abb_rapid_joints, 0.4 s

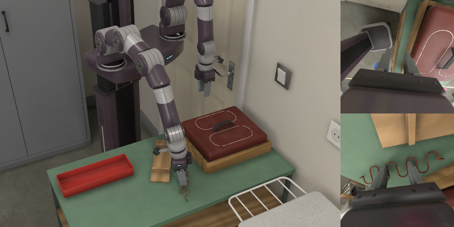R joints 11 65 23 64 21 24 -70, 544 -253 19, 13 12 -98, -65 76 1, 54. L joints -15 16 40 115 -1 9 -92, 328 116 154, 1 0 -100, 94 -33 1, 37. Torso joints 851. Base. Camera 1394 -1227 1257, -56 59 -58, 72 69 1
T_ROB_R: MoveAbsJ [11.3,65.1,22.9,63.7,20.8,23.7,-70.4], vmax, fine, tool0;
T_ROB_R: g_MoveTo 53.8;
T_ROB_L: MoveAbsJ [-15.4,15.7,39.7,114.9,-1.4,9.0,-92.5], vmax, fine, tool0;
T_ROB_L: g_MoveTo 37.0;
Set_torso [851.4];
Set_base [0.0,0.0,0.0];

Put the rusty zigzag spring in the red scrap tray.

T_ROB_R: MoveAbsJ [12.2,58.2,19.9,73.6,20.8,23.6,-69.8], vmax, fine, tool0;
T_ROB_R: g_MoveTo 44.0;
T_ROB_L: MoveAbsJ [-15.4,15.0,41.8,113.5,-1.4,9.0,-92.4], vmax, fine, tool0;
Set_torso [854.5];
